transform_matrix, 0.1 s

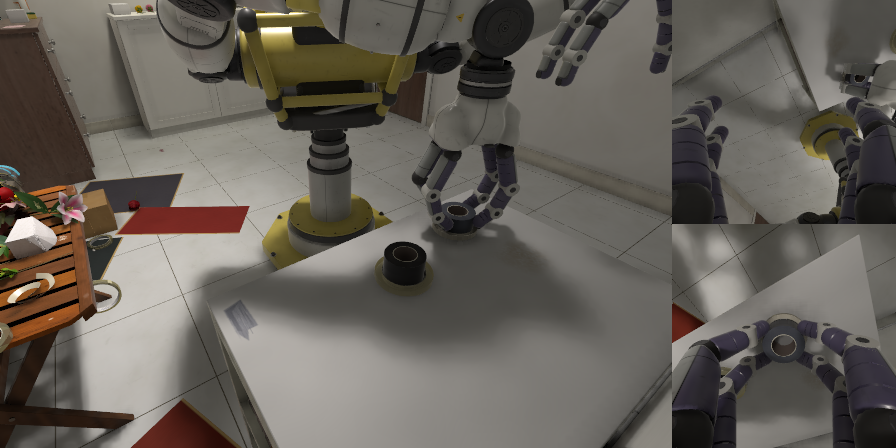R 672 200 42, 0 0 -100, 0 100 0, 44, tips 30 -35 234, 29 35 233, -29 33 233, -29 -34 233. L 624 475 299, 0 0 -100, 0 -100 0, 202, tips 29 117 235, 29 -117 235, -29 -117 235, -29 117 235. Camera 1258 -116 436, -82 9 -56, 12 99 -2
right matrix: -1.000 0.000 -0.001 0.672 0.000 1.000 -0.001 0.200 0.001 -0.001 -1.000 0.042; gripper: 0.044; thumb: 0.030 -0.035 0.234; index: 0.029 0.035 0.233; middle: -0.029 0.033 0.233; ring: -0.029 -0.034 0.233
left matrix: 1.000 0.000 0.000 0.624 0.000 -1.000 0.000 0.475 0.000 0.000 -1.000 0.299; gripper: 0.202; thumb: 0.029 0.117 0.235; index: 0.029 -0.117 0.235; middle: -0.029 -0.117 0.235; ring: -0.029 0.117 0.235

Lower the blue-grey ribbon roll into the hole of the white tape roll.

right matrix: -1.000 0.000 0.000 0.672 0.000 1.000 0.000 0.200 0.000 0.000 -1.000 0.036; gripper: 0.029; thumb: 0.029 -0.026 0.231; index: 0.030 0.022 0.230; middle: -0.028 0.023 0.230; ring: -0.028 -0.024 0.230
